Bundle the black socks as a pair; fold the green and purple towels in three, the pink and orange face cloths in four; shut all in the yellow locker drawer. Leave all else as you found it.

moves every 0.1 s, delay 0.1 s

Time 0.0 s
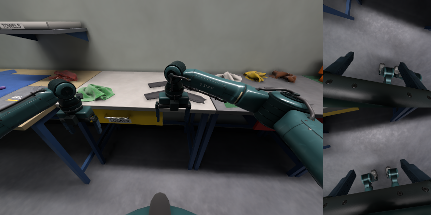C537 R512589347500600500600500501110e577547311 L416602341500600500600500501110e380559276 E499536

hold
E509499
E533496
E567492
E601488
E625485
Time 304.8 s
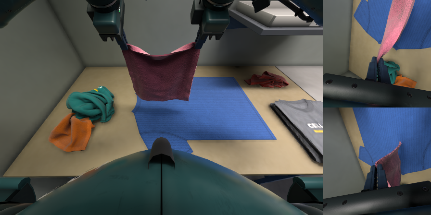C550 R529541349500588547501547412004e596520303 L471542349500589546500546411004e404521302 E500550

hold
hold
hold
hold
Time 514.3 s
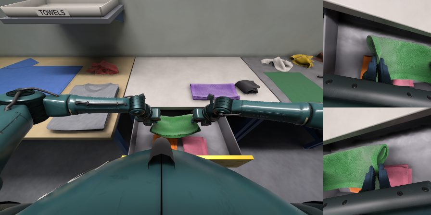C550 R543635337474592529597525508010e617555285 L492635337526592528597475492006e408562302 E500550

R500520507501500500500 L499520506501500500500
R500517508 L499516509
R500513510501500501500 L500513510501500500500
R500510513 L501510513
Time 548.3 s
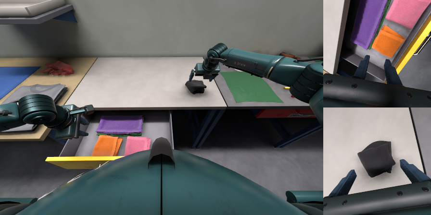C550 R556607392499591541600500501108e595544306 L421611312495596528518528406037e367541250 E500550

R500501500
R499507501499499500500
R498515502499498500500
R498519502499497500500
R499518502499497500500
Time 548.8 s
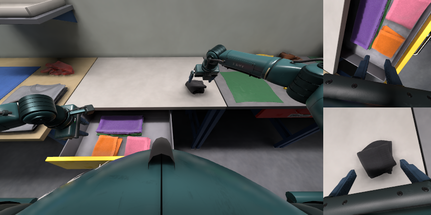C550 R556610393499592540600500503108e593545306 L421611312495596528518528406037e367541250 E500550

R499516502499497500500
R499514502499497500500
R499513503
R499512503
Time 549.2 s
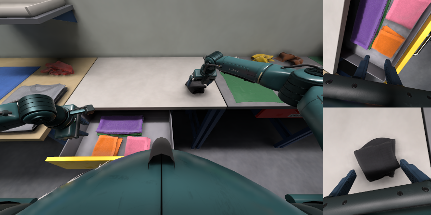C550 R556616394497592539600500507108e591549307 L421611312495596528518528406037e367541250 E500550

R500512503
R501511503
R500510503
R499510502
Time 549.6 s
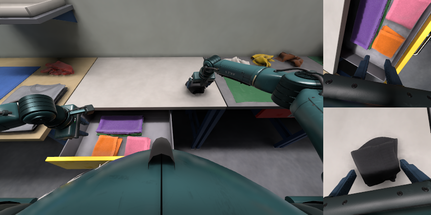C550 R556621395497592539600500508108e588552308 L421611312495596528518528406037e367541250 E500550

R499509502
R500508503
R500507503
R500506503
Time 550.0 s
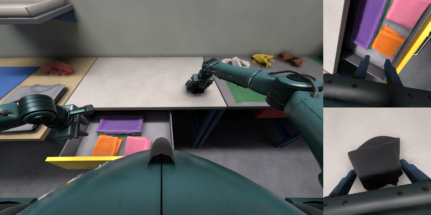C550 R555625396497592539600500508108e586554308 L421611312495596528518528406037e367541250 E500550

hold
hold
hold
R500500500
hold
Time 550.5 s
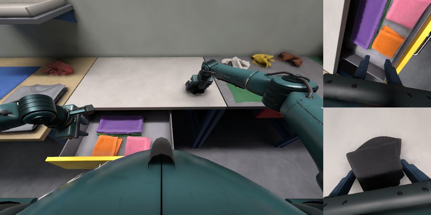C550 R555627397497592539600500507108e584555309 L421611312495596528518528406037e367541250 E500550

hold
R500500500500500500497
hold
R500500500500500500497
hold
R500500500500500500497
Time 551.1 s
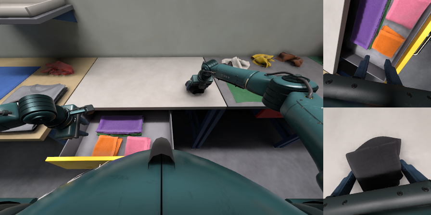C550 R555627397497592539600500507102e584555309 L421611312495596528518528406037e367541250 E500550

hold
hold
hold
R500500500500500500497
hold
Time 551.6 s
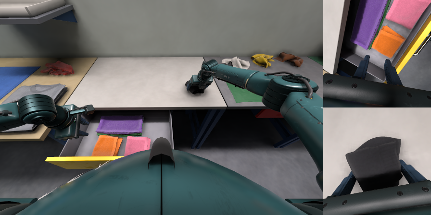C550 R555627397497592539600500507099e584555309 L421611312495596528518528406037e367541250 E500550

R500500500500500500497
hold
R500500500500500500497
hold
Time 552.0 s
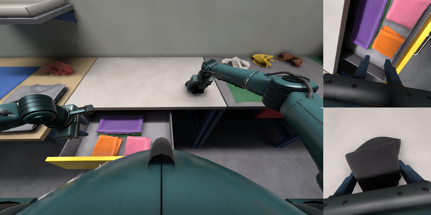C550 R555626397497592539600500507093e584555309 L421611312495596528518528406037e367541250 E500550

hold
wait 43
R500500500500500500497
hold
R500500500500500500497
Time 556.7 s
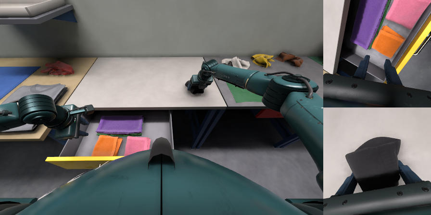C550 R555626397497592539600500507087e584555309 L421611312495596528518528406037e367541250 E500550

hold
R500500500500500500497
hold
R500501500500500500497
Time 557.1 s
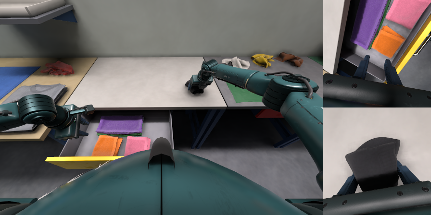C550 R555626397497592539600500507082e585555309 L421611312495596528518528406037e367541250 E500550

hold
hold
hold
R499500500500500500497
hold
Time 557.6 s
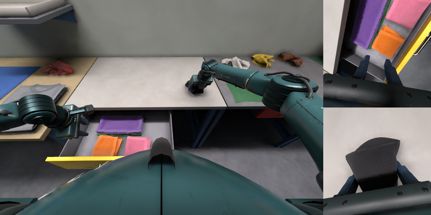C550 R555627397497592539600500507079e584555309 L421611312495596528518528406037e367541250 E500550

R500500500500500500497
hold
R500500500500500500497
hold
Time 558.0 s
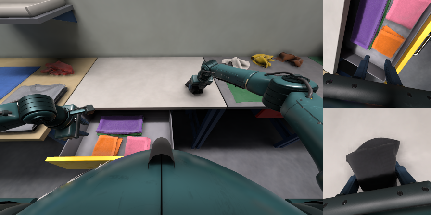C550 R555627397497592539600500507073e584555309 L421611312495596528518528406037e367541250 E500550

R500500500500500500497
hold
R500500500500500500497
hold
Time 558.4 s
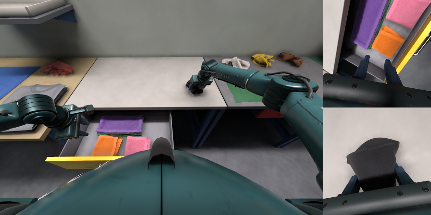C550 R555626397497592539600500507068e584555309 L421611312495596528518528406037e367541250 E500550

R500500500500500500497
hold
R500500500500500500497
hold
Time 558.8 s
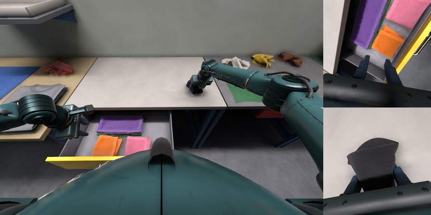C550 R555626397497592539600500507062e585555309 L421611312495596528518528406037e367541250 E500550

hold
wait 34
R500501500500500500497
R500501500500500500508
R500501500500500500497
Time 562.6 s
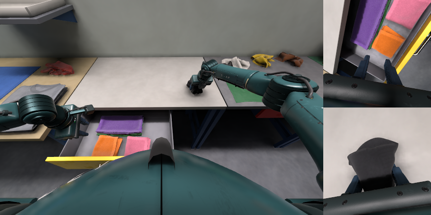C550 R555626397497592539600500507056e585555309 L421611312495596528518528406037e367541250 E500550

R500500500
R500500500500500500497
hold
R500500500500500500497
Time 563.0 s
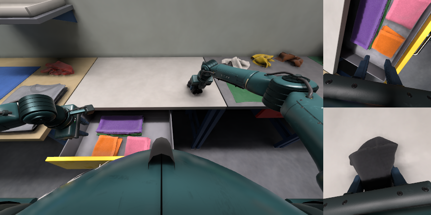C550 R555627397497592539600500507051e585555309 L421611312495596528518528406037e367541250 E500550

hold
R500500500499500500497
hold
R500500500500500500497
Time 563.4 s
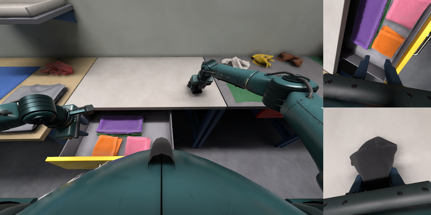C550 R555627397497592539600500507046e584555309 L421611312495596528518528406037e367541250 E500550

hold
R501500500500500500497
hold
R500501500500500500497
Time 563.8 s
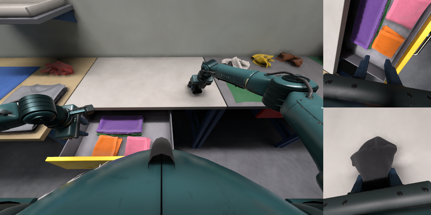C550 R555626397497592539600500507040e584555309 L421611312495596528518528406037e367541250 E500550

hold
R499501500500500500497
hold
R500500500500500500497
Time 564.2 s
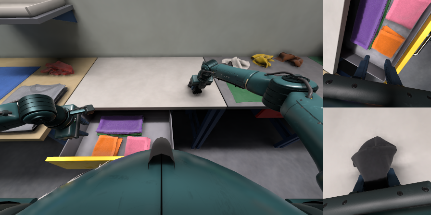C550 R555627397497592539600500507035e584555309 L421611312495596528518528406037e367542250 E500550

hold
R500500500500500500497
hold
R500500500500500500497
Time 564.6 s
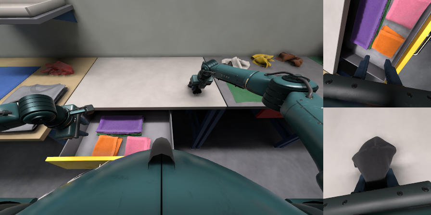C550 R555626397497592539600500507031e584555309 L421611312495596528518528406037e367541250 E500550

hold
hold
hold
R500496500
R500491500
